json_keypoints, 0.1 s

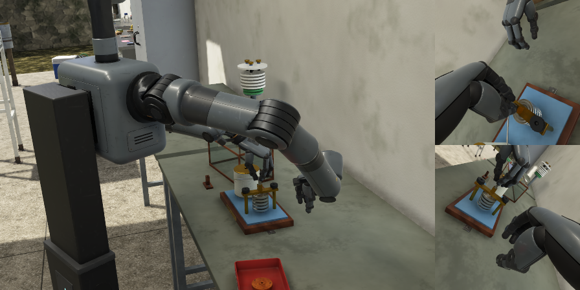R 481 -321 131, 9 14 -99, 52 84 16, 31, tips 17 23 124, 26 71 125, 6 71 124, -13 40 67. L 489 -121 162, 4 -1 -100, -58 82 -3, 4, tips 17 -34 124, 24 -52 124, 6 -57 125, -13 -49 121. Base. Camera -629 -1216 837, 61 71 -34, 74 -67 -6
{"right": {"points": [470.4, -337.3, 249.5, 467.4, -342.3, 126.9, 493.9, -299.2, 135.2], "thumb": [16.7, 22.9, 123.7], "index": [25.7, 70.7, 124.9], "middle": [5.6, 70.8, 124.3], "ring": [-13.1, 40.2, 66.6]}, "left": {"points": [484.6, -119.8, 281.7, 482.2, -110.7, 161.4, 496.3, -130.5, 162.1], "thumb": [17.3, -34.1, 123.5], "index": [24.0, -52.4, 124.1], "middle": [5.6, -57.3, 125.3], "ring": [-12.8, -49.4, 121.4]}, "base": [0.0, 0.0, 0.000]}

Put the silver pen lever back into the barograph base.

{"right": {"points": [470.5, -336.9, 249.6, 467.6, -342.0, 127.0, 494.0, -298.9, 135.3], "thumb": [15.9, 22.6, 123.9], "index": [26.1, 70.1, 124.9], "middle": [5.6, 71.2, 124.2], "ring": [-13.3, 40.2, 66.2]}, "left": {"points": [484.7, -119.4, 280.5, 483.4, -112.1, 160.3, 495.0, -128.4, 160.9], "thumb": [18.0, -40.6, 121.6], "index": [24.0, -51.0, 123.8], "middle": [5.6, -50.7, 122.4], "ring": [-12.8, -49.3, 121.4]}}
